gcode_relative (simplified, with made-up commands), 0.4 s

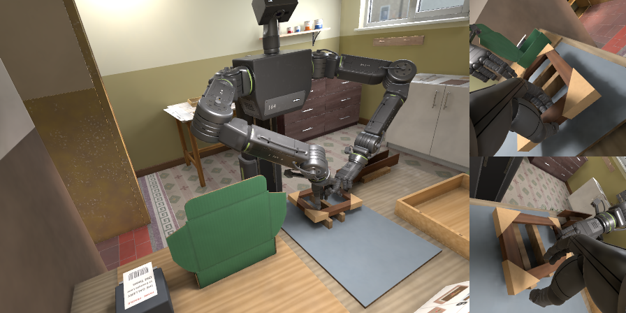R 425 -99 930, 15 -3 -99, -51 85 -11, 50, tips 13 8 104, 20 71 106, 5 70 105, -8 34 56, -18 33 50. L 374 59 872, 10 -11 -99, 1 99 -11, 18, tips 10 -25 103, 20 -55 105, 5 -56 105, -9 -36 47, -18 -35 43. Base. Camera 909 -593 1442, -83 36 -43, 46 88 -13

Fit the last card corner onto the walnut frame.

T1 G91 G1 X0.0 Y0.0 Z0.0 A0.0 B0.0 C0.0 S50.4
T2 G91 G1 X-0.4 Y-14.2 Z2.9 A5.9 B0.2 C0.0 S3.7
T2 M100 (thumb) 1.3 1.1 0.6
